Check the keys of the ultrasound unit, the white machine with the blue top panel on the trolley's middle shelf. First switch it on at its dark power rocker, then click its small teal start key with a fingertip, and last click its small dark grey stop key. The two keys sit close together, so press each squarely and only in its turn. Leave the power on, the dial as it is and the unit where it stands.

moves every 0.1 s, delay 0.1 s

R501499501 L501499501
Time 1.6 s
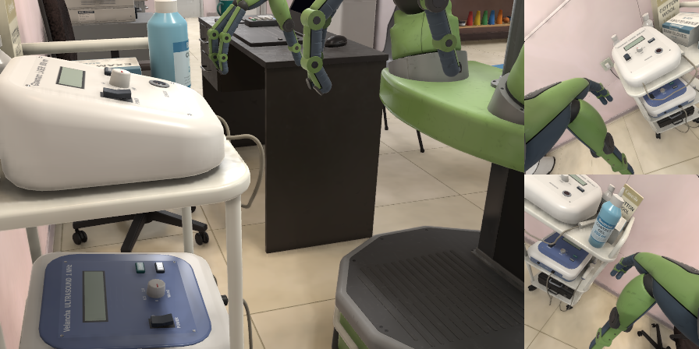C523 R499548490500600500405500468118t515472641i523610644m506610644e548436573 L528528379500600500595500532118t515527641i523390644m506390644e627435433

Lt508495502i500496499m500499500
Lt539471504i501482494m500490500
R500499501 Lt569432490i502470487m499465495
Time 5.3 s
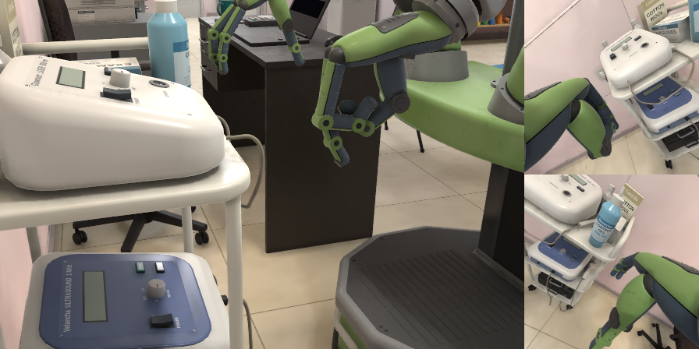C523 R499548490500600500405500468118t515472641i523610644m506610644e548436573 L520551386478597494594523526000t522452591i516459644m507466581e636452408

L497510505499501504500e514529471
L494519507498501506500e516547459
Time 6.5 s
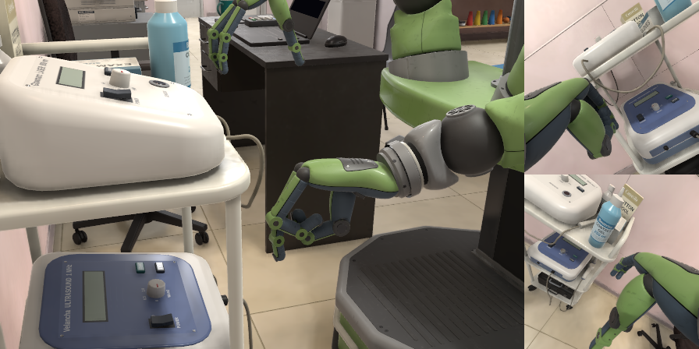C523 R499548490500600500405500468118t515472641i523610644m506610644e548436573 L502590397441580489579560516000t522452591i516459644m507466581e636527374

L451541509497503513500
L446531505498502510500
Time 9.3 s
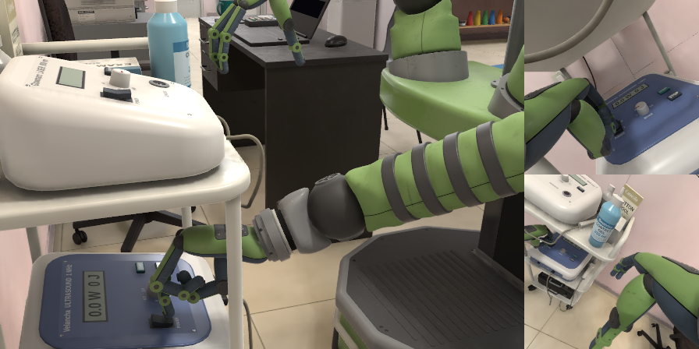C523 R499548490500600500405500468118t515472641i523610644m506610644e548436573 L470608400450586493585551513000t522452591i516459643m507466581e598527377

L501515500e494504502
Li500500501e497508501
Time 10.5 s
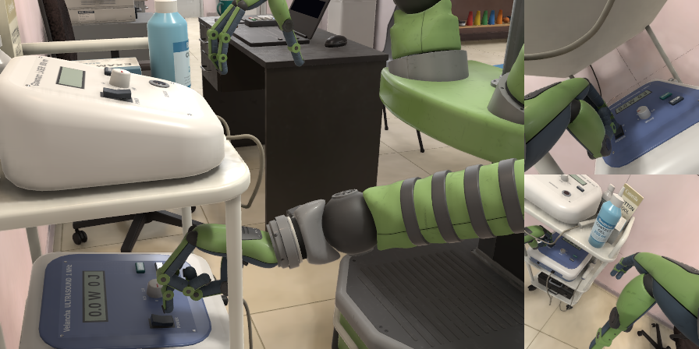C523 R499548490500600500405500468118t515472641i523610644m506610644e548435573 L470605401432573489572569511000t522452591i515458645m507466581e610548377

L490485532498496513500i500498500e493537511
L484490539499495507500i500499500e476525512
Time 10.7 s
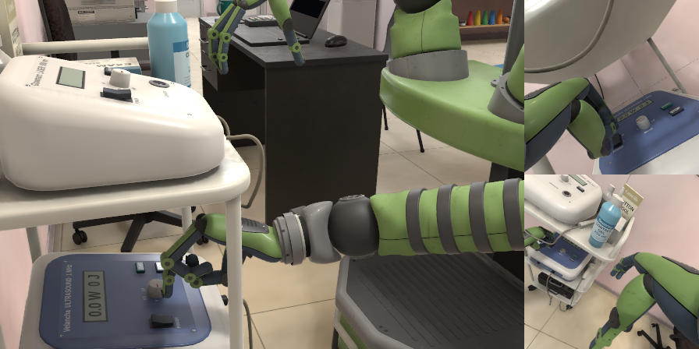C523 R499548490500600500405500468118t515472641i523610644m506610644e548435573 L468602406426566487565575512000t522452591i515457645m507466581e610555379

L480495544499495503500e466518513
L477499546500495499500i500501499e458511515
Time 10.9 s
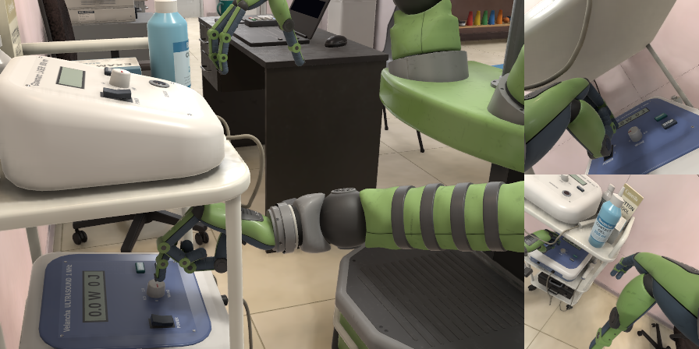C523 R499548490500600500405500468118t515472641i523610644m506610644e548436573 L465601413425564485563576513000t522452591i515457645m507466581e605558381

L477504545500495496500e454506516
L478506540502495492500i500501499e454500516
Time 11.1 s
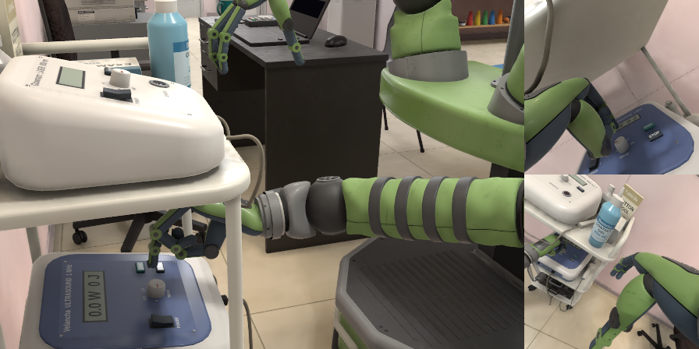C523 R499548490500600500405500468118t515472641i523610644m506610644e548436573 L461602420427566483564575516000t522452591i515458644m507466581e597560384

L480507533502496489500
L486506523502497490500
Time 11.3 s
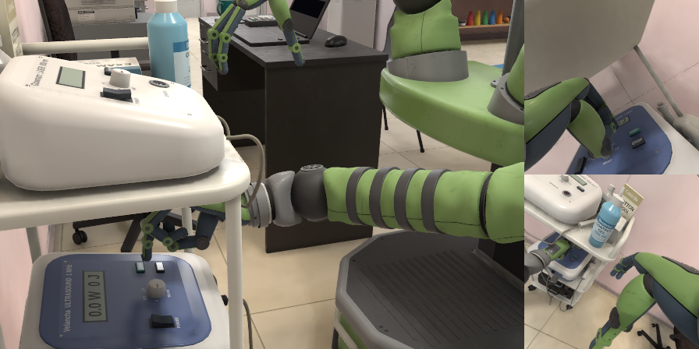C523 R499548490500600500405500468118t515472641i523610644m506610644e548436573 L458603426431570482568571518000t522452591i515459644m507466581e589559386

L492505513
L497503506501500497500
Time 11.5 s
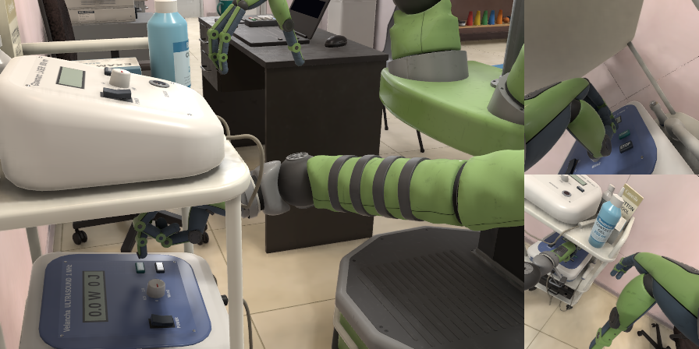C523 R499548490500600500405500468118t515472641i523610644m506610644e548436573 L456605429435574481571568520000t522452591i515459644m507466581e585557387

hold
hold
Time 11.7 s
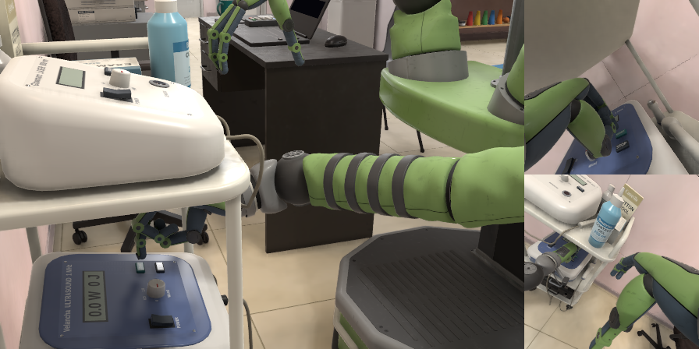C523 R499548490500600500405500468118t515472641i523610644m506610644e548436573 L456605430436574482572567520000t522452591i515459644m507466581e585557388

hold
hold
L499503499
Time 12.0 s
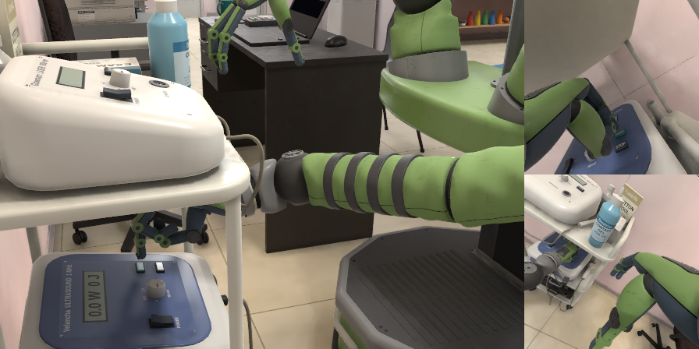C523 R499548490500600500405500468118t515472641i523610644m506610644e548436573 L456605430436574482572567520000t522452591i515459644m507466581e584557388

L498506499
L498510499
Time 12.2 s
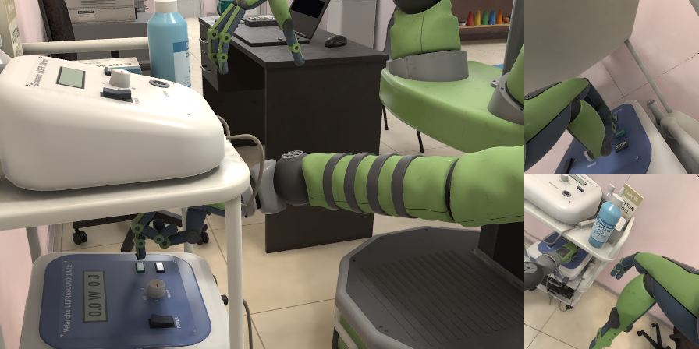C523 R499548490500600500405500468118t515472641i523610644m506610644e548436573 L455606429436574482572567520000t522452591i515459644m507466581e584557388

L499510500
L500510500
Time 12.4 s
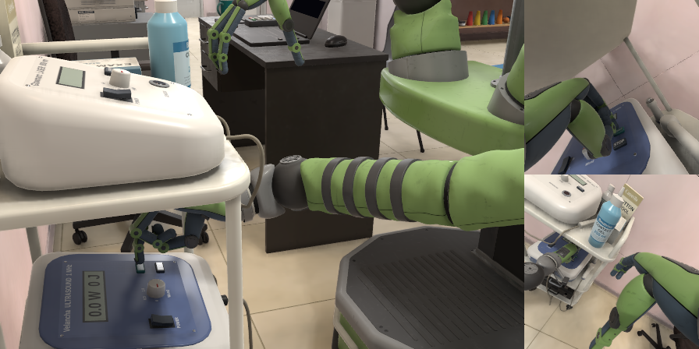C523 R499548490500600500405500468118t515472641i523610644m506610644e548436573 L455608429436574482572567520000t522452591i515459644m507466581e584558388

L500509501
hold
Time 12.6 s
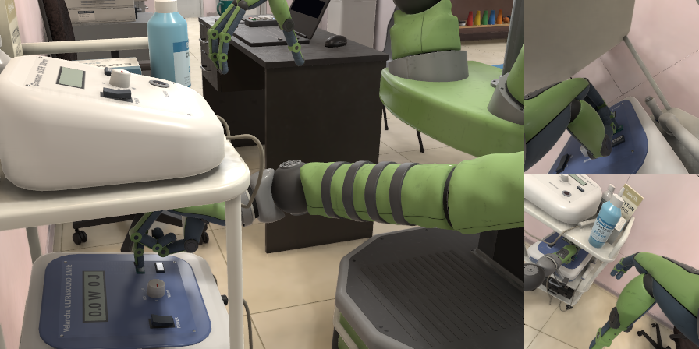C523 R499548490500600500405500468118t515472641i523610644m506610644e548436573 L455609429435574482571567520000t522452591i515458644m507466581e584559388

hold
hold
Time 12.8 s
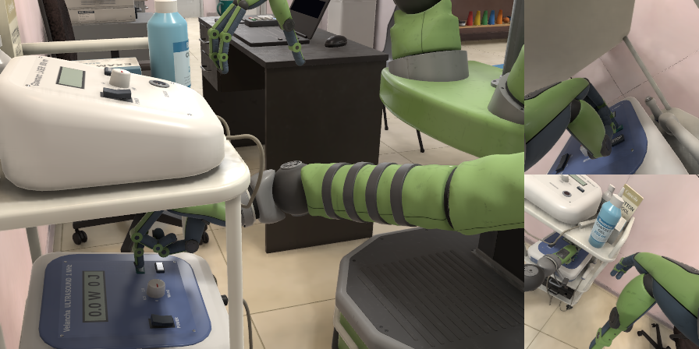C523 R499548490500600500405500468118t515472641i523610644m506610644e548436573 L455609429435574482571567520000t522452591i515458644m507466581e584559389

L500499500i500501500e501502500
L502493501
L504488502
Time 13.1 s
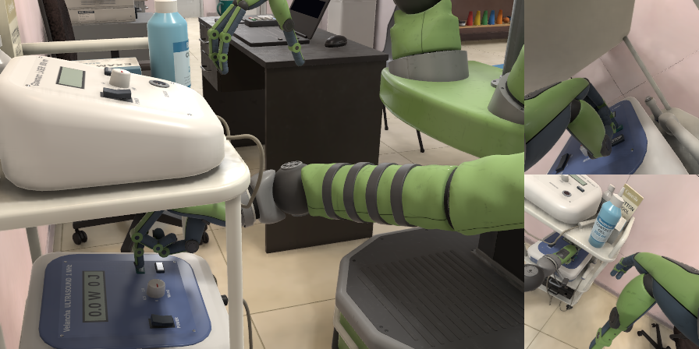C523 R499548490500600500405500468118t515472641i523610644m506610644e548436573 L455609429435574482571567520000t522452591i515458644m507466581e585559388

L508485503i500502500
L514489504i500501500
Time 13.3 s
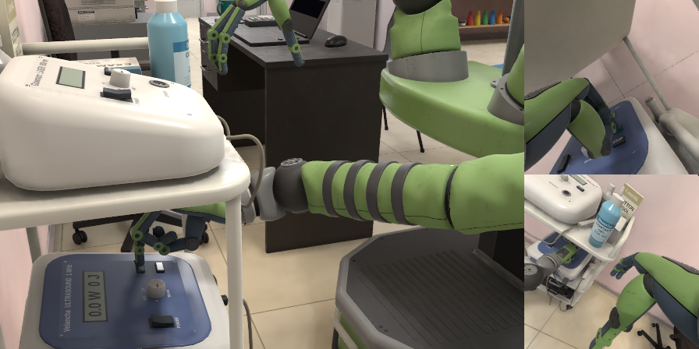C523 R499548490500600500405500468118t515472641i523610644m506610644e548436573 L456607430436574482572567520000t522452591i515458644m507466581e585558388

L518495505
L517501505
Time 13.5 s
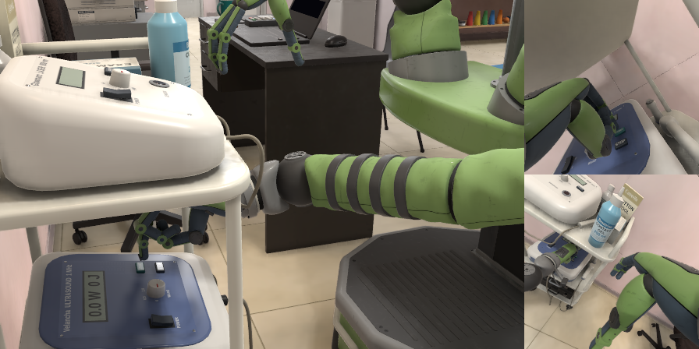C523 R499548490500600500405500468118t515472641i523610644m506610644e548436573 L458605430436574482572567520000t522452591i515459644m507466581e587557387

L513505504
L506508503i500499500
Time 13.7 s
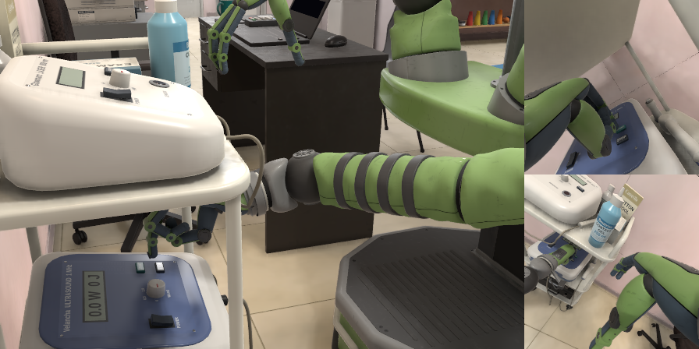C523 R499548490500600500405500468118t515472641i523610644m506610644e548436573 L461605431436574482572567520000t522452591i515459644m507466581e588557386

L502509501e502510503
L499509500
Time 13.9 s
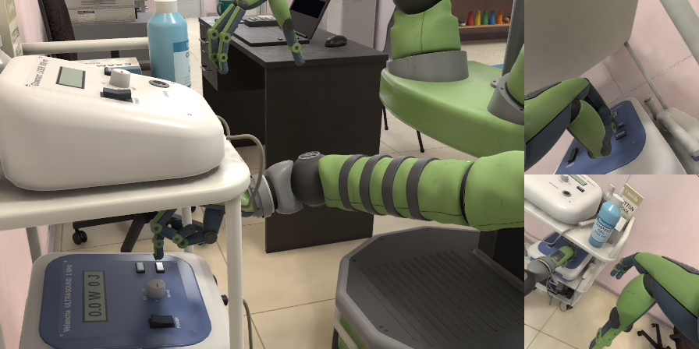C523 R499548490500600500405500468118t515472641i523610644m506610644e548436573 L462607431436574482572567520000t522452591i515459644m507466581e588559386

L499510500
L500509501
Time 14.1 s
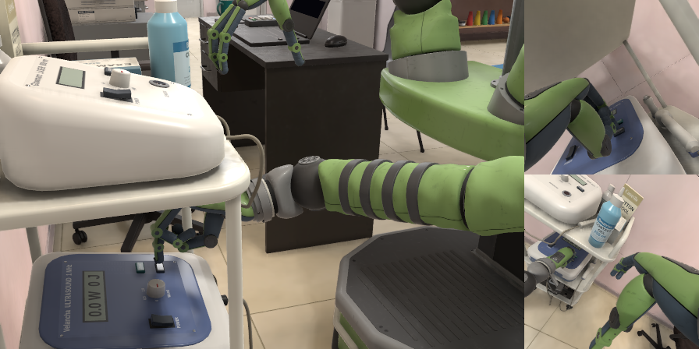C523 R499548490500600500405500468118t515472641i523610644m506610644e548436573 L462609431436574482572567520000t522452591i515459644m507466581e589560387

L500508501
L500506500
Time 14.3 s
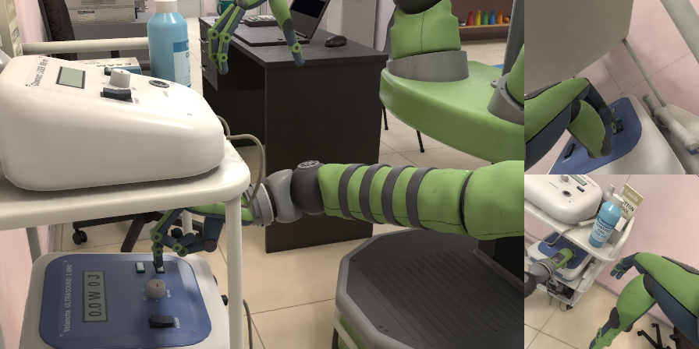C523 R499548490500600500405500468118t515472641i523610644m506610644e548436573 L462610431435574482572567520000t522452591i515457644m507466581e589561387

Li500502499
Li500503499
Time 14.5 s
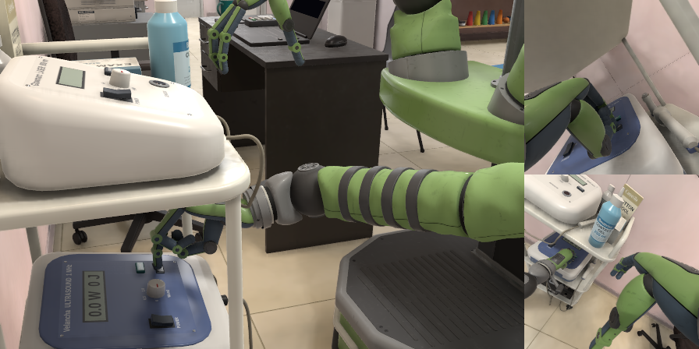C523 R499548490500600500405500468118t515472641i523610644m506610644e548436573 L462611431435574482571567520000t522452591i515457644m507466581e589561387

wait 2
L501497500i501504499
L503489501
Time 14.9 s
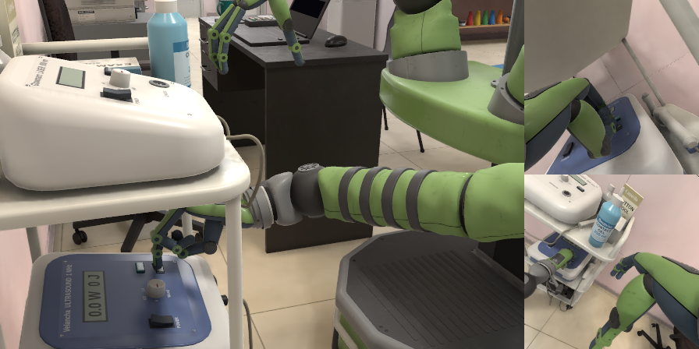C523 R499548490500600500405500468118t515472641i523610644m506610644e548436573 L462611431435574482571567520000t522452591i515457644m507466581e589561387

L508480502i501505498
L515474505e507486492
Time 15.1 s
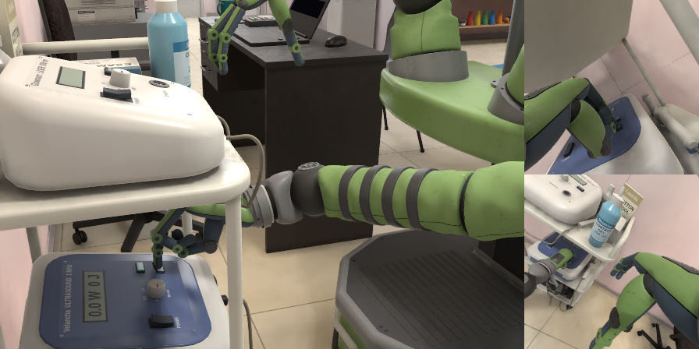C523 R499548490500600500405500468118t515472641i523610644m506610644e548436573 L462609431436574482572567520000t522452591i515458644m507466581e589559386

L529475509i500500499e517491490
L543481513i499498501e524496490
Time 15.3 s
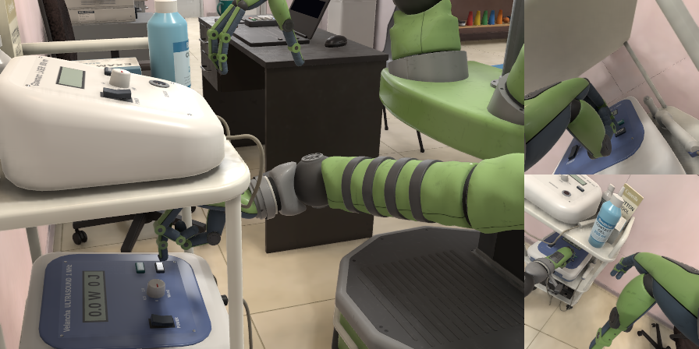C523 R499548490500600500405500468118t515472641i523610644m506610644e548436573 L465605432436574482572567520000t522452591i516461643m507466581e591557385

L553487516e529499490
L556491517e531501491
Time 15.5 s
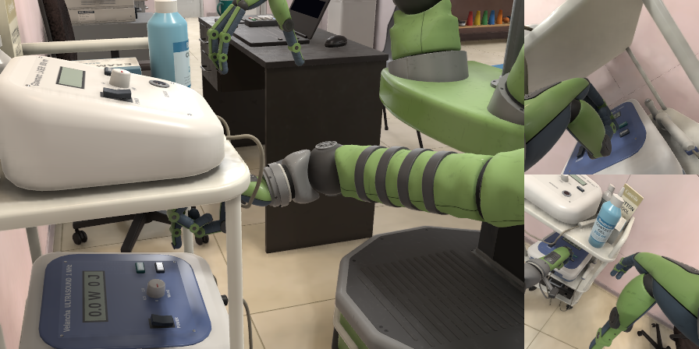C523 R499548490500600500405500468118t515472641i523610644m506610644e548436573 L473602434436574482572567520000t522452591i515460643m507466581e596557383

L553493516e529503493
L547495514
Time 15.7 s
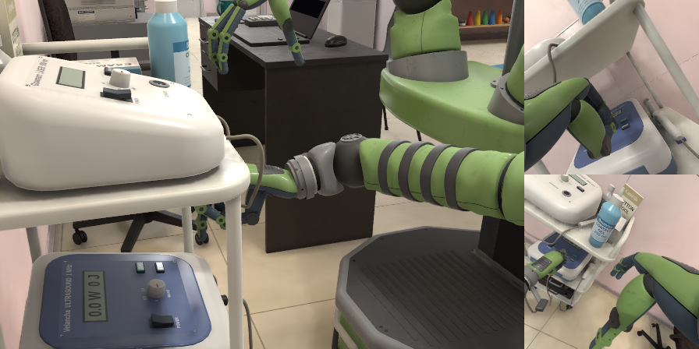C523 R499548490500600500405500468118t515472641i523610644m506610644e548436573 L482600437436574482572567520000t522452591i515459644m507466581e601557381

L537496511
L526496508
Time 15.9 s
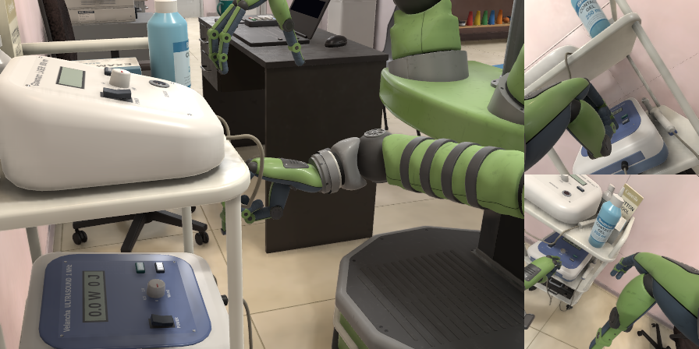C523 R499548490500600500405500468118t515472641i523610644m506610644e548436573 L490600440435574482572567520000t522452591i515459644m507466581e605557380

L515498505
hold
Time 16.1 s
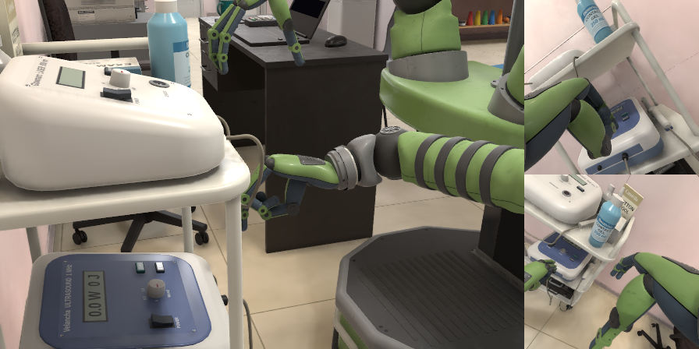C523 R499548490500600500405500468118t515472641i523610644m506610644e548436573 L494599441436574482572567520000t522452591i515459644m507466581e607557380

hold
hold
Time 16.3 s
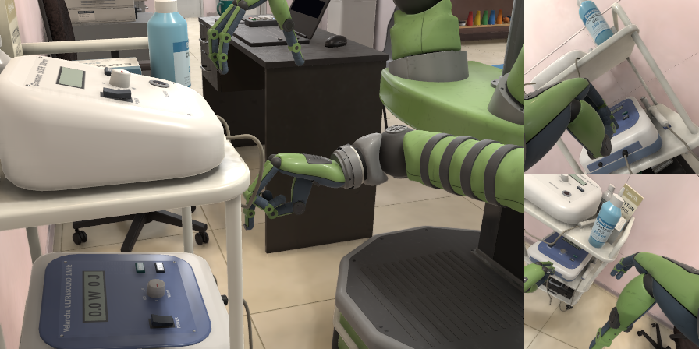C523 R499548490500600500405500468118t515472641i523610644m506610644e548436573 L495599441436574482572567520000t522452591i515459644m507466581e607557380

Li500499500
Lt500500510i499489503m500500505
Lt498513536i499474505m499498523
